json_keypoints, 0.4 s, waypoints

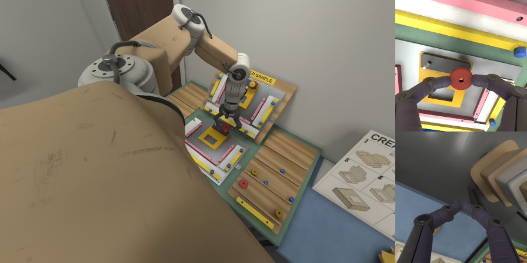R 289 -300 147, 0 0 -100, -76 65 0, 0, tips 0 -7 146, 0 6 146. L 359 439 61, 0 0 -100, 64 -77 0, 27, tips 0 22 130, 0 -22 130. Base. Head 66 52. Camera 47 69 632, 25 56 -79, 91 -41 0
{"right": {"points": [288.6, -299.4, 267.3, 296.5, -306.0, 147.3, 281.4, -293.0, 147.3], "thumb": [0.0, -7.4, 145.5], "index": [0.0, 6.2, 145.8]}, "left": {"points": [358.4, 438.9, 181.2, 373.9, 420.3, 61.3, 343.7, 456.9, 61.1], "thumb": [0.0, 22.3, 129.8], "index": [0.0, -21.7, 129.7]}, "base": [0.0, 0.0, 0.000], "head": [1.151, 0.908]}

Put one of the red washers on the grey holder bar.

{"right": {"points": [288.7, -299.5, 267.3, 296.7, -306.1, 147.3, 281.5, -293.0, 147.3], "thumb": [0.0, -4.7, 144.9], "index": [0.0, 3.0, 144.3]}, "left": {"points": [358.0, 438.7, 177.7, 368.7, 426.0, 57.7, 347.9, 451.1, 57.6], "thumb": [0.0, 7.4, 121.9], "index": [0.0, 0.4, 117.8]}, "base": [0.0, -0.1, 0.000]}
